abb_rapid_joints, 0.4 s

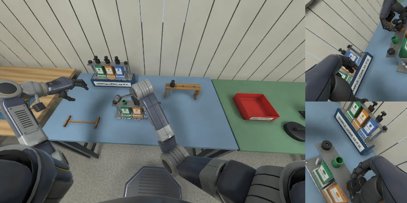R joints -48 38 12 84 -13 -84 6, 493 125 146, 0 0 -100, 89 45 0, 28, tips 9 25 124, 24 65 126, 7 70 126, -10 42 56, -22 42 51. L joints 68 41 -25 92 71 -95 -57, 471 413 225, 34 -8 -94, -73 61 -31, 70, tips 15 -4 124, 24 -89 126, 6 -89 125, -10 -40 66, -21 -39 60. Torso joints 609. Base. Camera 107 7 662, 60 3 -80, 5 -100 0
T_ROB_R: MoveAbsJ [-48.2,38.3,11.9,83.8,-13.0,-84.0,6.5], vmax, fine, tool0;
T_ROB_R: g_MoveTo 27.6;
T_ROB_R: Set_thumb [8.8,24.8,123.8];
T_ROB_R: Set_index [24.5,65.0,125.6];
T_ROB_R: Set_middle [7.3,69.9,125.9];
T_ROB_R: Set_ring [-9.9,42.5,55.9];
T_ROB_R: Set_little [-21.6,41.7,51.1];
T_ROB_L: MoveAbsJ [68.5,40.7,-25.5,91.9,70.5,-95.0,-57.4], vmax, fine, tool0;
T_ROB_L: g_MoveTo 70.1;
T_ROB_L: Set_thumb [15.2,-4.1,124.3];
T_ROB_L: Set_index [23.7,-89.1,125.6];
T_ROB_L: Set_middle [6.5,-89.4,125.1];
T_ROB_L: Set_ring [-9.7,-40.4,65.7];
T_ROB_L: Set_little [-21.3,-39.2,59.6];
Set_torso [608.7];
Set_base [0.0,0.0,0.0];

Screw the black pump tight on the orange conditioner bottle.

T_ROB_R: MoveAbsJ [-48.1,41.3,11.2,85.1,-13.8,-88.1,6.1], vmax, fine, tool0;
T_ROB_R: g_MoveTo 64.7;
T_ROB_R: Set_thumb [13.7,5.5,123.8];
T_ROB_R: Set_index [24.0,90.1,124.7];
T_ROB_R: Set_middle [6.1,89.6,125.0];
T_ROB_R: Set_ring [-9.9,40.2,62.2];
T_ROB_R: Set_little [-21.6,39.7,55.1];
T_ROB_L: MoveAbsJ [68.6,40.7,-25.4,91.8,70.6,-95.1,-57.5], vmax, fine, tool0;
T_ROB_L: g_MoveTo 70.4;
T_ROB_L: Set_thumb [15.3,-4.3,124.4];
T_ROB_L: Set_middle [6.3,-89.5,124.8];
T_ROB_L: Set_ring [-9.7,-40.4,65.9];
T_ROB_L: Set_little [-20.7,-39.2,58.9];
